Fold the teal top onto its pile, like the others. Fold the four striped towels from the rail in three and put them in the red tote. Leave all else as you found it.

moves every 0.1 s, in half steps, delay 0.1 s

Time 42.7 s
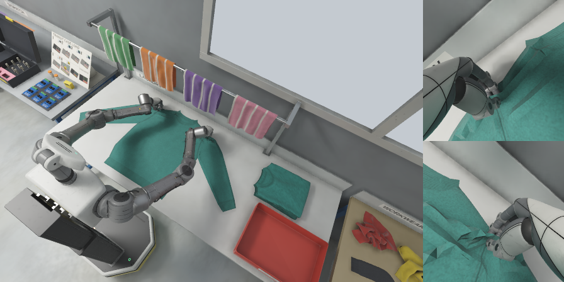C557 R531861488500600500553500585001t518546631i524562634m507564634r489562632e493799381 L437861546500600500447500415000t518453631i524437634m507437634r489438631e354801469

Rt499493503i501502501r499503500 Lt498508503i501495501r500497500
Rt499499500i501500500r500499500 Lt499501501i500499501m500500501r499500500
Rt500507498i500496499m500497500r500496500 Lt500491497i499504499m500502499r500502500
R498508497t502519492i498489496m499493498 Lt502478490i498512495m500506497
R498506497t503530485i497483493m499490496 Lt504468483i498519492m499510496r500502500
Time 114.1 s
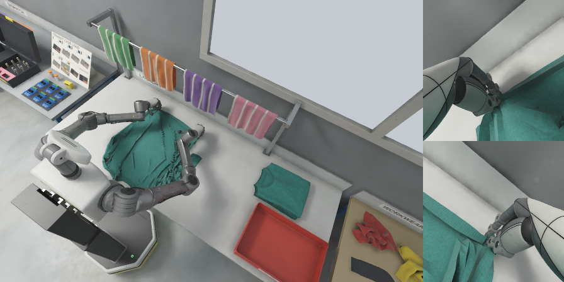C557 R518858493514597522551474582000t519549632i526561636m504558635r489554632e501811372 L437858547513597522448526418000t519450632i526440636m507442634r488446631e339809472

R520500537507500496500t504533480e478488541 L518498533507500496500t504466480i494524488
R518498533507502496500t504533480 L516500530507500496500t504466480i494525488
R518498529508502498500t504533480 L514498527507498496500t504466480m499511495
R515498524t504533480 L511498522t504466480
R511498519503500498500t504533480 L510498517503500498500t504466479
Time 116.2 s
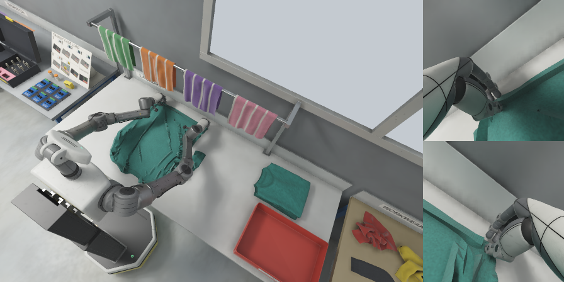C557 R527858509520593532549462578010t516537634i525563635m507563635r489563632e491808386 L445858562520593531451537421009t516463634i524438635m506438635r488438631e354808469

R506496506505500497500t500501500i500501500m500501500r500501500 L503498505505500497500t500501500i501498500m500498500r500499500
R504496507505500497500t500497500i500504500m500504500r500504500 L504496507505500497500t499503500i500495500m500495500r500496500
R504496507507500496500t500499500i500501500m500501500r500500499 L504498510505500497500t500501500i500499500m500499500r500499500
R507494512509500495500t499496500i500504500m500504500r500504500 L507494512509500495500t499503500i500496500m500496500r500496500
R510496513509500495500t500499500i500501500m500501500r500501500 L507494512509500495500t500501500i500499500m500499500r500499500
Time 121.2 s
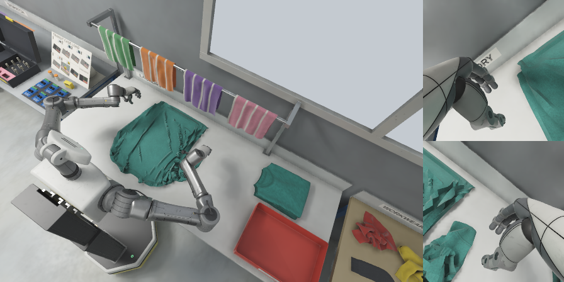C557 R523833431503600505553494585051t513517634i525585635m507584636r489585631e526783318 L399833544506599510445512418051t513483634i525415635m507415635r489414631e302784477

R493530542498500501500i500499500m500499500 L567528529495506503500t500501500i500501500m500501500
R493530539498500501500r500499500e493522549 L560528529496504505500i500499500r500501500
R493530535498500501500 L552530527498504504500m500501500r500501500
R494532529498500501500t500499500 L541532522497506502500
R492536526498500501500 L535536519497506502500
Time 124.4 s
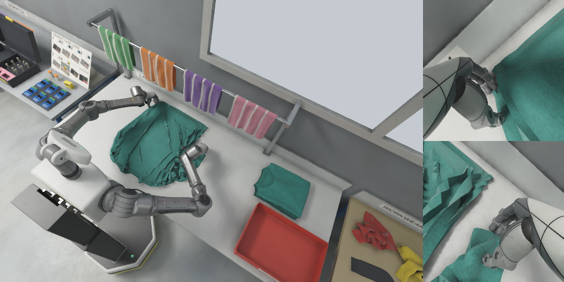C557 R520860449500600500553500585048t513519634i525583635m507583635r489583631e519802339 L425860557500600500436500423047t513481634i525417636m507417635r489416631e343793479

R499504498
R499504498 L496502498
R499504498 L496504498
R499506498 L495504499
L489504502
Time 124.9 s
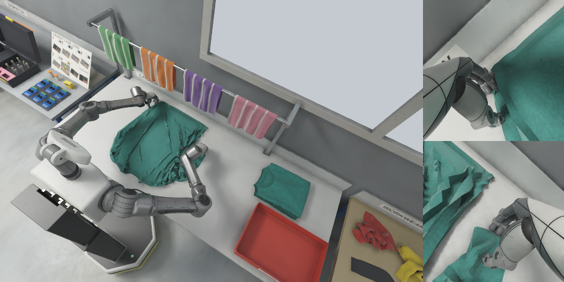C557 R520861449500600500553500585048t513519634i525583635m507583635r489583631e518802339 L425861557500600500436500423047t513481634i525417636m507417635r489416631e344793479

R499504498 L484506505
L481508507
L481508507
L478508506t500501500
L478508506
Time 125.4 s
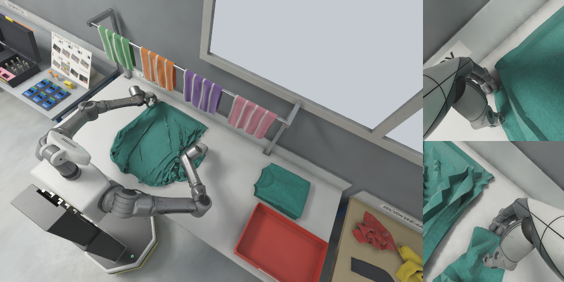C557 R520861449500600500553500585047t513519634i525583635m507583635r489583631e518802339 L421861559500600500436500423047t514480634i525417635m507418635r489416631e343793479

L480506505
Rt500501500r500497500 L483506503t499500500i500501500r500503500
Rt501513498i500493499m500496499r500494500 Lt501488498i500507499m500504499r500506500
Rt502525494i499486497m500492498 Lt502476495i499514498m500507499r500506500
Rt503533490i499482496m500490497r500496500 Lt503468491i499518496m500510498r500504500
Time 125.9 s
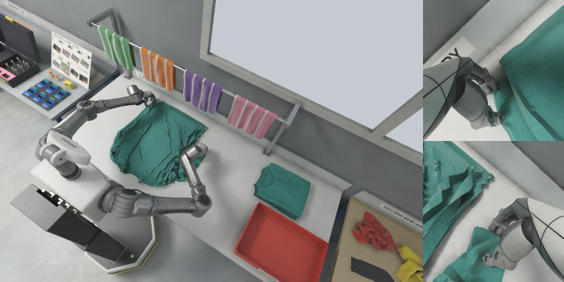C557 R520861449500600499553501585039t514525633i525579635m507581635r489579631e518802339 L418861561500600500436500423039t514475633i525421635m507420635r489421631e341793480

Rt503529490i499483496m500489498r500495500 Lt503470489i498518495m500511497r500505500
R497502499t500512496i499491498r500494500 Lt500487496i499510498m500508499r500506500
Rt498499503i500497501m500496501r500493500 Lt498502503i500502501m500504501r500507500
Rt497494503i500499501r500494500 L496502498t497507504i500501501r500506500
R499502498t497493504i500500501m500500501r500495500 Lt497508504i501501501r500506500
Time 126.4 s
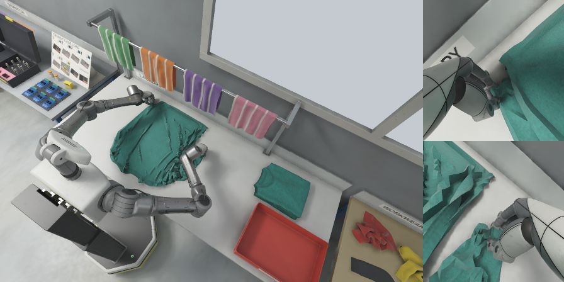C557 R520862449500600500553500585004t518547629i524566633m507568633r489571631e518803339 L418862561500600500436500423003t519452629i524435633m507432633r489429631e340793480

R499504498t498494503m500499501r500495500 L498506497t498507503i501500501m500500501r500505500
R499506498t498494502i500501501m500500501 Lt498506502i501498501
Rt498493502i501502501 Lm500500501r500502500
Rt498493502i501503501m500501501r500501500 Lt498506502i500497501r500501500
R499506498t498490502i501506501m500504501r500505500 Lt498509502i500494501m500497501r500495500
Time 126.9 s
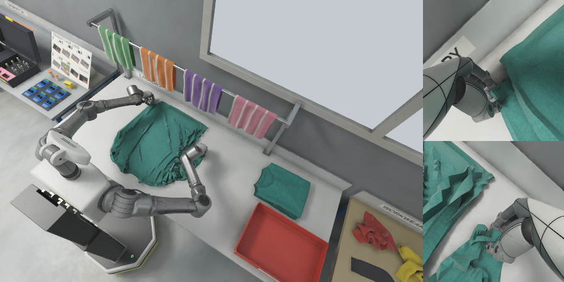C557 R520861449500600500553500585009t517541631i524565634m507568634r489565631e518803339 L418861561500600500436500423010t517460632i525435634m507432634r489435631e341793479

Rt497487502i500509501m500507501r500509500 Lt498513502i500491501m500493501r500490500
Rt498486502i500509501m500507501r500509500 Lt498513502i500491501r500489500
R499506498t498487502i500507501m500506501 Lt498513502i500492501m500493501
Rt498488502i500505501m500505501r500503500 L498506497t498511501m500495501
Rt498489502i500504501 Lt498511501i501496501
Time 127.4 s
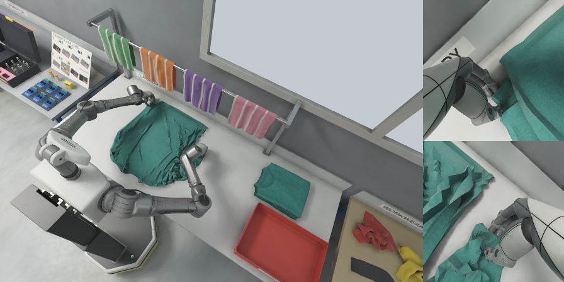C557 R520861449500600500553500585028t515530633i525575635m506575635r489575632e518803339 L418861561500600500436500423028t515470633i524425635m507425635r489424631e341793480

R498506497 Lt498509501i501497501
R498506497t500499501i500498500m500497500r500498500 Lt500500501i500502500m500502500r500503500
Rt501513498i500492499m500496499r500495500 Lt501486498i499506499m500504499r500505500
Rt503529491i499483495m500491497 Lt503470491i498515496m500508497
R499506498t505540484i498478493m500489496r500496500 L499506498t505458483i498522493m500512496r500504500
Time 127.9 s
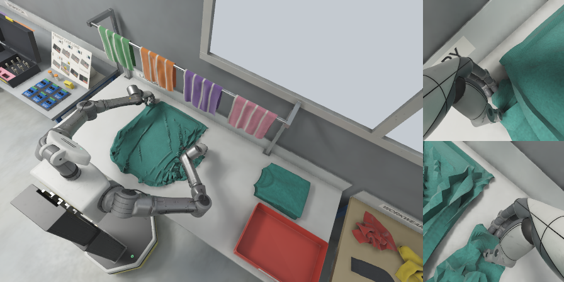C557 R520861449500600499553501585025t516532633i524572635m506574635r489573632e518802340 L418861561500600499436499423026t515469633i524428635m507426635r489427631e341793480

Rt503531486i498482494m500489497r500496500 Lt503467484i499519493m500511496r500504500
Rt501517492i499488496r500496500 Lt501482492i499513496m500507499r500504500
Rt500512495i499490497m500496500r500496500 L497502495t500487495i499511497r500504500
Rt499506498i500493498m500497500r500496500 L498504497t499494499i499509498m500499502r500504500
R498504501t499501501i500496500m500499501r500496500 L498506497t498500501i499507499m500499502r500504500
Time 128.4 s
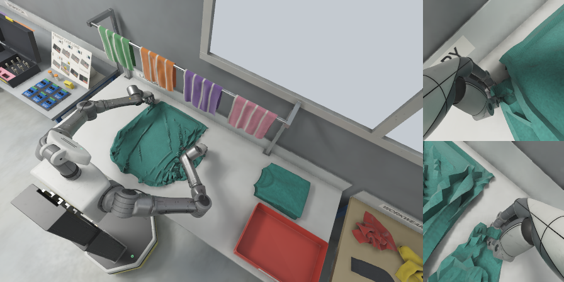C557 R520862449500600500553500585000t519548629i524564633m507566633r489567632e518803339 L418861561500600500436500423000t519450628i524435634m507438632r489433631e341793480

Rt498498502i500497500 L498508497t498503502i499505500m500498502r500504500
R497504499t498496502i500499501r500498500 Lt498504503i500503500r500503500
Rt498496502i500500501m500500501r500498500 Lt498505502i500502500m500499501r500503500
R499504498t499496502r500499500 Lt499504501i500501500m500499501r500501500
Rt498493502i500503501m500502501r500502500 Lt498506501i500498500m500498501r500497500
Rt498490502i501505501m500503501r500506500 L497508495t498509502i501496501m500496501r500493500
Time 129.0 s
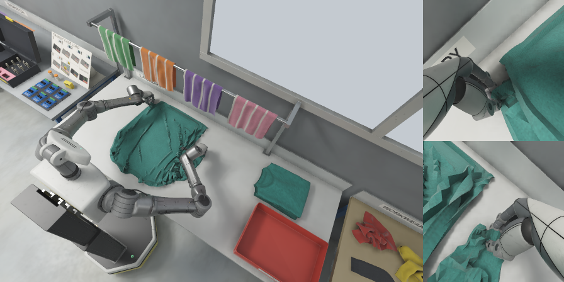C557 R520861449500600500553500585003t518544632i524562634m507565635r489562632e518803339 L418861561501600500436500423005t517458632i524437634m507436634r489439631e341793479

R499504498t498489502i501506501m500504501r500506500 Lt498509502i501495501r500493500
Rt498489502i501505501 Lt498510502i501495501m500496501
R499504498t498490502i500504500m500503500 Lt498510502i500495501m500496501
Rt499499501i500499500m500499500r500496500 Lt499504501i500497501m500498501r500503500
R499502498t501510498i499493498m500496499r500494500 L498508497t500494499i499503500m500502500r500506500
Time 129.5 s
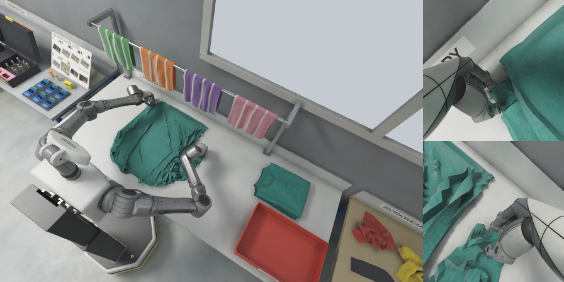C557 R520861449500600500553500585017t516536633i525569635m507569635r489568632e518803339 L418861561500600500436500423014t516463633i525433635m506432635r489431631e341793479

Rt502523492i498486495m500492497 Lt502481494i499510497m500506498
R497504499t503531486i498482493m499490496 Lt503470487i498516494m500509496
Rt503529484i498483493m499491496r500498500 L495506496t504469484i498519492m499510496
Rt503529484i498482493m499491497 L495504496t503471484r500501500
R499502498t503528485r500498500 Lt503473485i498519493m500504499
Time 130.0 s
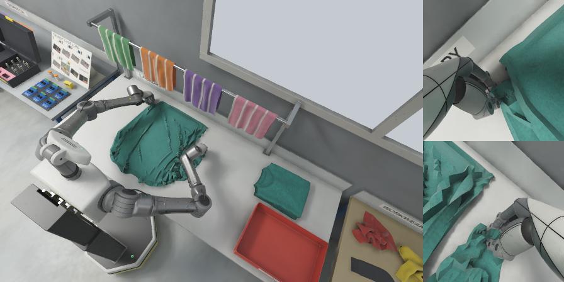C557 R520861449500600500553500585000t518547631i525562634m506563633r489562632e518803339 L418861561500600500436500423000t519452630i525437634m506443631r489437631e341793479

Rt502525487i497483493r500498500 Lt502476487i497518493r500503500
R499504498t502520491i496486495m500493498r500498500 Lt501481491i497515495m500500501
Rt501513495i497489497m501495499r500498500 Lt500487495i497512496m500499501r500503500
R500506500t502521490i497485494m500493497 Lt502480490i497517494m500501500
R500506500t502522490i497484494m500493497r500498500 Lt502480491m500502500
Rt503530483i496480491m500490495 Lt503472484i496522491m500505498r500501500
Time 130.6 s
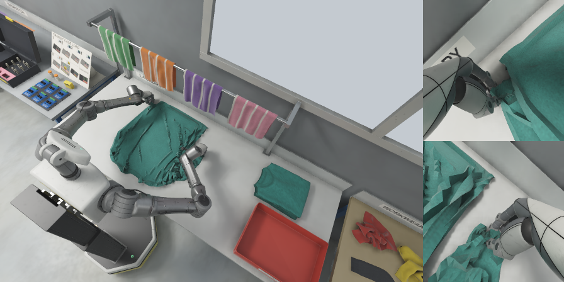C557 R520861449500600500553500585000t518547631i525561634m506561634r489559632e518803339 L418861561500600500436500423000t519451631i525436635m506443632r489441631e341793479

R499504498t504532482i496479490m500489495 Lt503470483i496523490m500505498
Rt504532482i496478490 Lt503470482i497524490m500505498r500501500
Rt504532481 L496506498t503470482
Rt504533481r500499500 Lt503470482
Rt504533481i492480491m500489495r500498500 Lt503470482i503526489
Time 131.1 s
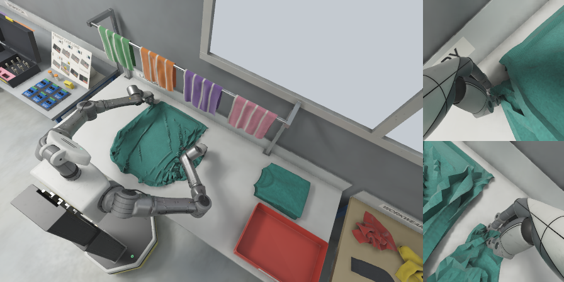C557 R520861449500600500553500585000t518548631i529559634m506560634r489558632e518803339 L418861561500600500435500424000t519450631i518435635m506447631r489442631e341793480

Rt504532481i491482492 Lt503470482
Rt504532481i491480491m499488495 L498508497t503470483m500503499r500501500
Rt504533481i496475489 Lt503472484r500502500
Rt504533481i498474488 Lt503473484i492526489m500503499
Rt504533481m500488494r500499500 Lt503473484m500504499
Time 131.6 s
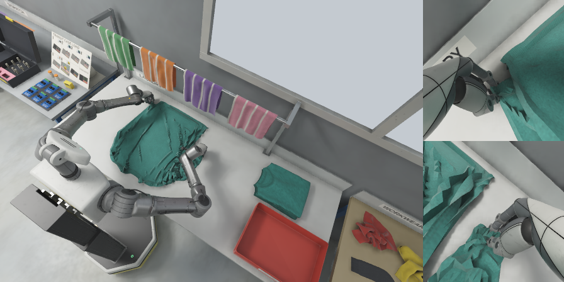C557 R520861449500600500553500585000t519549631i528561635m506559635r489556632e518803339 L417861561500600500436500423000t520446629i530436636m506448631r489443631e340793480

Rt504533481 Lt503473483m500504498r500501500
R506504499497502499500t504532481 L494508501501498502500t503473483i494529487
R518494496499506498500t504532480 L479504508501492502500t503472483
R530480496502510496500t504532480 L463498516502486499500t503472483
R540466497505512497500t504532480 L450492519503482498500t503473483
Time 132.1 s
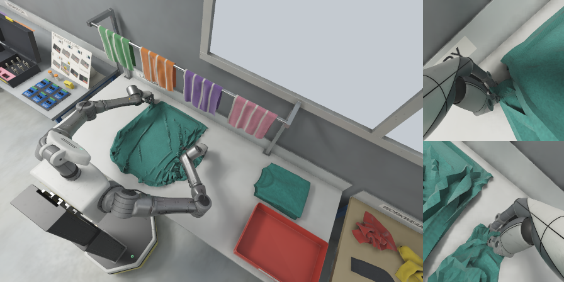C557 R521861449500600500554500584000t519550632i527561636m505559635r489555632e518802339 L417861561501600501437501422000t520445630i528434636m506449631r489445631e339793479

R544460494505514497500t504532481 L446486519505480497500t503473483
R547460492504516495500t504532481 L444480520505480497500t503473483
R549466491504516495500t504532481 L445482522505480497500t503473483
R552474489504516495500t504532480 L442488524506480499500t503473483
R552484485504516495500t504532480 L441490522506480499500t503473483
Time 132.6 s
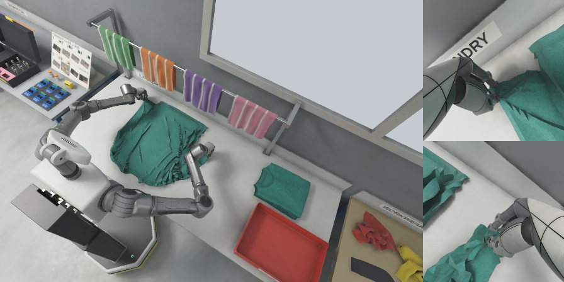C557 R533852448504600504565495576000t519550632i527562636m505559635r489555632e520799337 L403858568503600505452505412000t520445630i529434636m506449631r489445631e329794479

R550492481504516495500t504532481e503494493 L437492520506480499500t503473483
R550498479504516495500t504532481 L434494519506482499500t503473483
R552500478502518496500t504532481 L431496517503482498500t503473483e473498498
R555504475502518496500t504532481 L428496516503480498500t503473483
R557502474504518495500t504532481 L423496516504480500500t503473483
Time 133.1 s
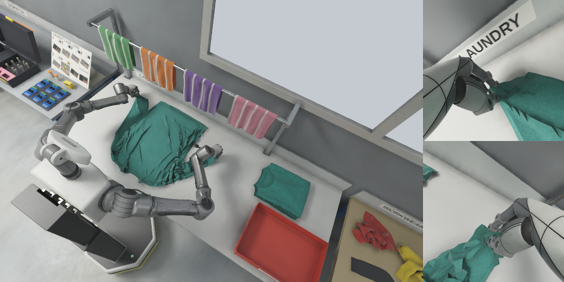C557 R548850443508600506575490565000t519550632i527562636m505559635r489555632e521798334 L387856574503599510468510406000t520445630i529434636m506449631r489445631e319795478

R560502472504520495500t504532481 L420498514504482500500t503473483
R559504471502520496500t504532481 L419496510504482500500t503473483
R558504472502520496500t504532481 L418496508504480500500t503473483
R557502470502518496500t504532481e500498500 L422498506504480500500t503473483
R556504468502518496500t504532481e501498502 L422498506504482500500t503473483
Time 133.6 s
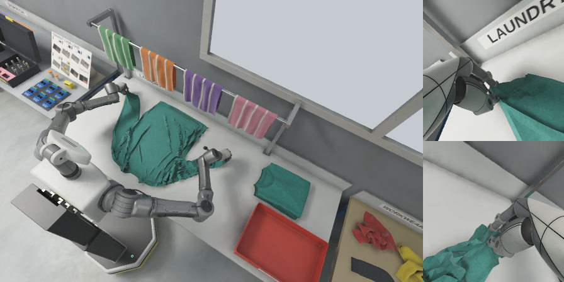C557 R564852437512599507585486551000t519550632i527562636m505559635r489555632e521799332 L366856578502599514486514402000t520445629i529434636m506449631r489445631e308796475

R555504467502518496500t504532481e501500502 L427498503503482501500t503473483
R550504467501518497500t504532481 L428498502503482501500t503473483
R549502465501516497500t504532481 L432498500503482501500t503473483
R549504461501516497500t504532481 L429500494503480501500t503473483e472496489
R548504456500518496500t504532481 L428498490503480501500t503473483
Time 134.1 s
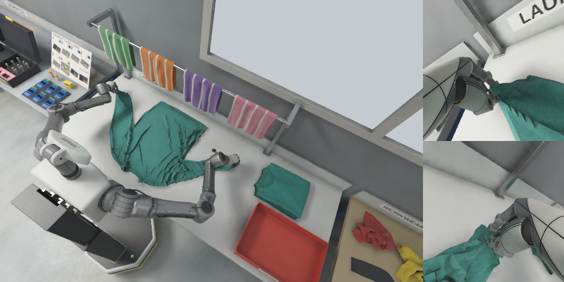C557 R578853428515599506592484536000t519550632i527562636m505559635r489555632e521798330 L346856580499599517503517402000t520445629i529434636m506449631r489445631e299796472

R547504455500518496500t504532481 L426498487503480501500t503473483r500501500
R546504453501518497500t504532481 L428498486502480499500t503473483
R543504452501516497500t504532481 L431498486502480499500t503473484
R538502455501514497500t504532481 L437498485501482502500t503473484
R533504461501512497500t504532481e502496496 L444498485501484502500t503473483
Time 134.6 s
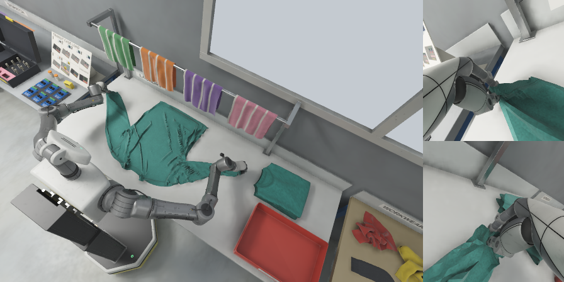C557 R591854416518598504596482522000t519550632i527562636m505559635r489555632e521798327 L327855577496598519521519404000t520444630i529434636m506449631r489446631e289795467

R525502468501510497500t504532481 L456498489501486502500t503473483
R519500477501508497500t504532481 L469500491501490502500t503473483i491530487m499504499
R511500487t504532481 L482498494t503473483
R502498496500502500500t504532481 Lt503473483
R499498498t504532481 Lt503473483r500501500
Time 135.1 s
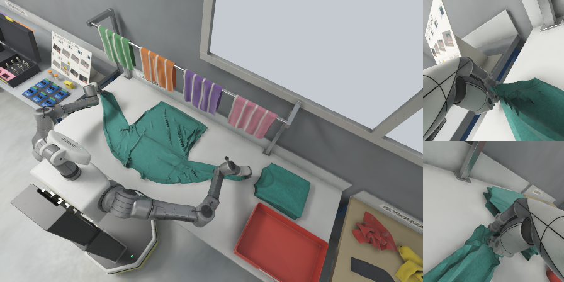C557 R597855409520598503597480514000t519550632i527562636m505559635r489555632e521798325 L317855575493598519530520407000t520444630i529434637m506451631r489446631e284795464

Rt504532481 Lt503473483i491531487
Rt504532481 Lt503473483m500502499
R497496499t504532481 L499498498t503472483
R486480504501500502500t504532481 Lt503472482
R472462512503502505500t504532481 Lt503471482m500502499r500501500
R459446518505502509500t504532481 Lt503471482i491532486
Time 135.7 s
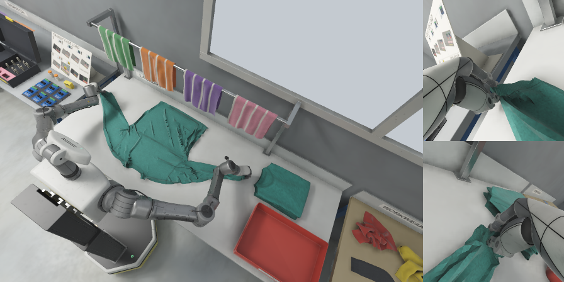C557 R596854410519598503597481513000t519550632i527562636m505559635r489555632e521797325 L317856575493598519530520407000t520444630i529434637m506452630r489447631e284795465

R454438521505502509500t504532481 Lt503471482
R450434521506502510500t504532481 Lt503471482i491532486
R446430523507502512500t504532481e510472505 Lt503471482
R443430526507502512500t504532481 Lt503471482
R441432529507504512500t504532481 Lt503471482m500502499
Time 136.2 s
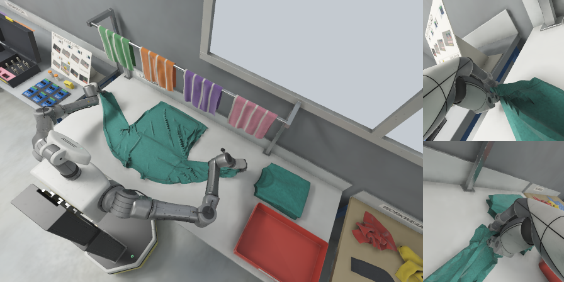C557 R584838416512599508599487511000t519550632i527562636m505559635r489555632e523792323 L317856575493598519530520407000t520444630i529433638m506453630r489448631e284795465

R441438529507504512500t504532481 Lt503471481
R439446530507504512500t504532481 Lt503471481
R438454533507504512500t504532481 Lt503471481
R437456534508506514500t504532481 Lt503471481
R433460536508506514500t504532481e499498540 Lt503471481
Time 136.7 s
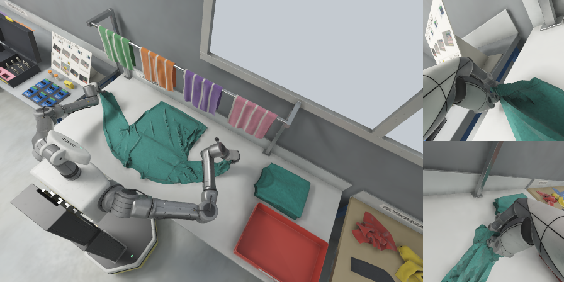C557 R568823424503599515600496506000t519550632i527562636m505559635r489555632e524789327 L317856575493598519530520407000t520444630i529433638m506453630r489448631e284795465

R430460538508508514500t504532481e498498543 Lt503471481
R425462539509510515500t504532481 Lt503471481
R424464540509510515500t504532481 Lt503471481
R423466543509512515500t504532481 Lt503471481
R423470543511512514500t504532481 Lt503471481
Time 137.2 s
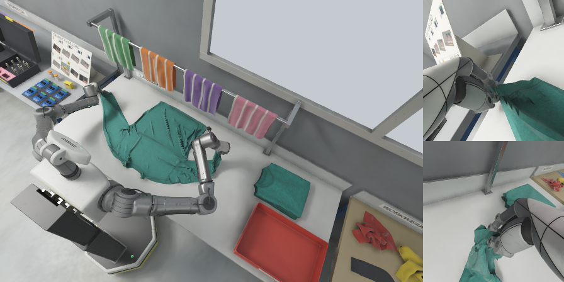C557 R549814435492597524600508499000t519550632i527562636m505559635r489555632e524790338 L317856575493598519530520407000t520444630i529433638m506453630r489448631e284795465

R421474544511512514500t504532481e490498556 Lt503471481
R423480543508512514500t504532481e500470547 Lt503471481
R423482543508512514500t504532481e506452541 Lt503471481
R426488540507510512500t504532481e507448538 Lt503471481
R427496542509510511500t504532481e500460542 Lt503471481
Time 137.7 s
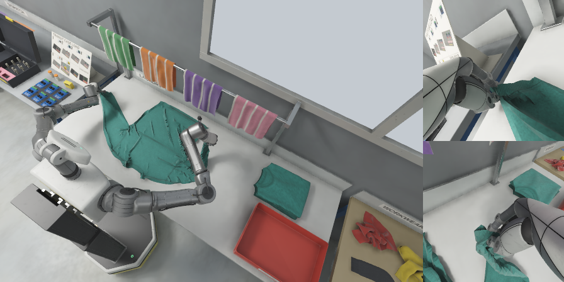C557 R528808448485593534597520488000t519550631i527562636m505559635r489555632e522786350 L317856575493598519530520407000t520444630i529433638m506453630r489448631e284795464

R427506542509510511500t504532481e491478547 Lt503471481
R426512543507510512500t504532481e486486551 Lt503471481
R427518545506510510500t504532481e478506556 Lt503471481
R425526546506510510500t504532481e468524559 Lt503471481
R425530546508510509500t504532481 Lt503471481
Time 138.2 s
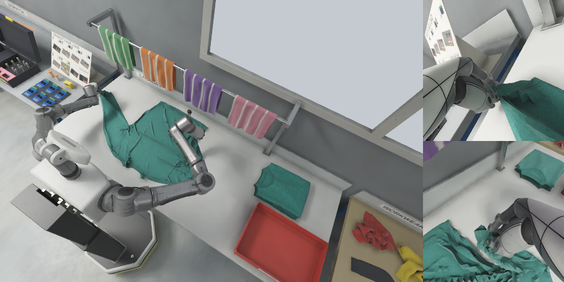C557 R508809461480588542593530481000t519550631i527562636m505559635r489555632e520781362 L317856575493598519530520407000t520444630i529433638m506453630r489448631e284795464

R429534546507510507500t504532481 Lt503471481
R429538546505508509500t504532481 Lt503471481
R429540546505508509500t504532481 Lt503471481
R430540543506508506500t504532481e456528550 Lt503471481
R435540542t504532481 Lt503471481
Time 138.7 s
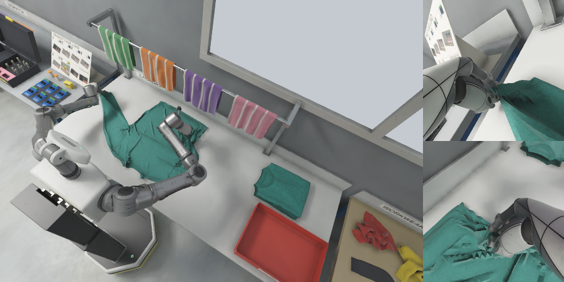C557 R489819474477585548589538475000t519550631i527562636m505559635r489555632e509790377 L317856575493598519530520407000t520444630i529433638m506453630r489448631e284795464

R436540541504502502500t504532481 Lt503471481
R438542540t504532481e441534545 Lt503471481
R440548539500500500500t504532481e438532545 Lt503471481
R438554540499500498500t504532481r500499500e438522548 Lt503471481
R436560541498500497500t504532481e436516549 Lt503471481
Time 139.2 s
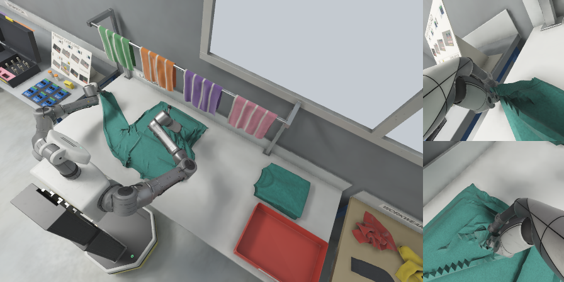C557 R472831486477584550588540473000t519550631i527562636m505559635r489555632e496797389 L317856575493598519530520407000t520444630i529433638m506453630r489448631e284795464

R439562542497500495500t504532481i494475488e432514546 Lt503471481
R442562540497498495500t504532481e431512545 Lt503471481
R446560535496498498500t504532481e431510540 Lt503471481
R453556531496500498500t504532481e435506535 Lt503471481
R462544526498500497500t504532480i495473487e441504529 Lt503471481
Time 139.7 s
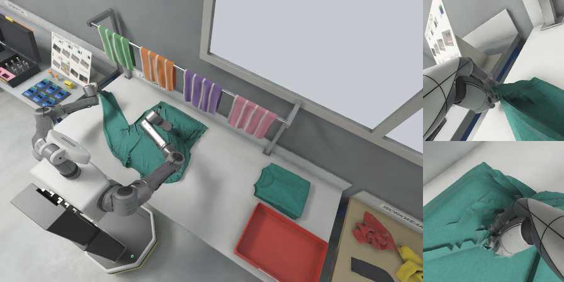C557 R456848498479586546589536473000t519550632i525563636m505559635r489554632e479801401 L317856575493598519530520407000t520444630i529433638m506453630r489448631e284795464

R472532519t504532480 Lt503471481
R485518509499498498500t504532480 Lt503471481
Rt504532481 Lt503471481
R501498497t504532481 Lt503471481
Rt504532481 Lt503471481
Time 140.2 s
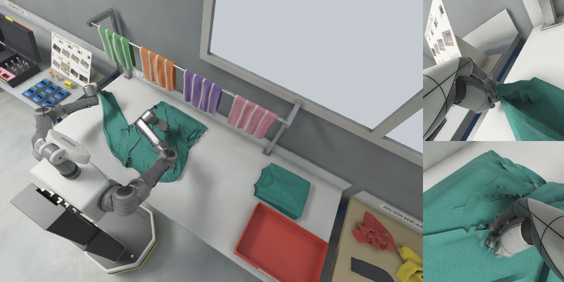C557 R449856503481588544590534473000t519550631i527562636m505559635r489554632e469802405 L317856575493598519530520407000t520444630i529433638m506453630r489448631e284795464

Rt504532481 Lt503471481
Rt504532481i494474488 Lt503471481
R499498498t502523488i495480491m500491496r500503500 Lt503471481
R498496501t500505498i497490497m501497499r500505500 Lt503471481
R497496502t498488502i499501499m501504500r500509500 Lt503471481
R495496503t498490503i499498499m501501500r500505500 Lt503471481
